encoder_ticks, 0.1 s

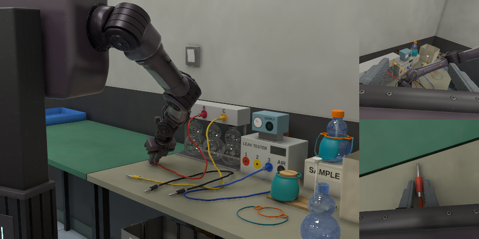R joints 48 11 -68 47 -35 -9 41, 625 27 16, 35 52 -78, 83 -56 0, 16. L joints 29 67 -17 108 -42 47 -109, 493 159 478, 15 -99 -7, -98 -16 13, 110. Torso joints 811. Base. Camera -958 -907 522, 87 45 -18, 46 -89 0
2596,2178,1275,2585,1648,1945,2515,16,2380,2814,1856,3282,1568,2588,811,110,811,0,0,2048

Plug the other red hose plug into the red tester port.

2596,2179,1276,2586,1648,1944,2516,0,2379,2814,1856,3282,1568,2588,811,110,811,0,0,2048
